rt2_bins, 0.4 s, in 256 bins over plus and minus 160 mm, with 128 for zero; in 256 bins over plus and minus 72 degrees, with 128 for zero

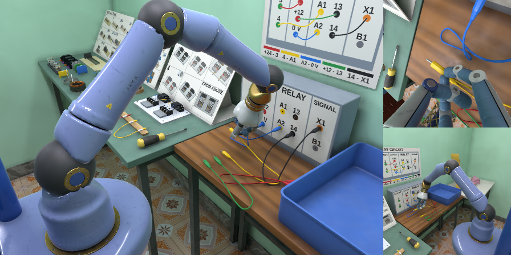R 593 42 72, 7 45 -89, -15 -88 -46, 13, tips 0 29 102, 7 -1 142, -8 -1 142. Base. Camera -34 -523 582, 53 68 -50, 78 -62 -2

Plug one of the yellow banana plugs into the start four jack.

0 140 148 156 117 135 75 230 128 128 128 128 128 128 128 128 128 128 128 128
